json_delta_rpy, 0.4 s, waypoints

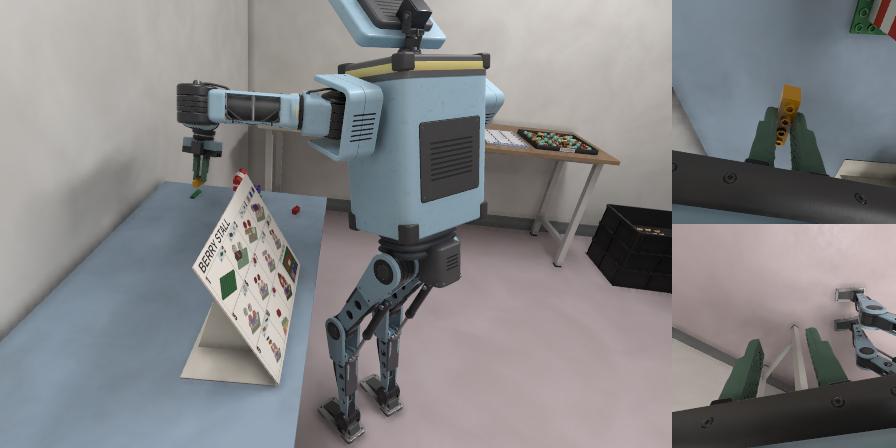R 426 -314 184, 1 0 -100, -99 -11 -1, 44. L 452 448 131, -18 22 -96, -76 -65 -1, 14. Base. Camera -782 910 681, 67 -57 -47, -61 -79 9

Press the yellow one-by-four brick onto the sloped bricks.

{"right": {"position": {"x": -0.1, "y": 0.0, "z": -0.5}}, "left": {"position": {"x": 17.8, "y": -97.9, "z": 22.2}, "rotation": {"roll": -0.3, "pitch": -0.1, "yaw": 6.6}, "grip": 0.00}, "base": {"forward": -0.1, "left": 0.1, "turn_left": 0.0}}
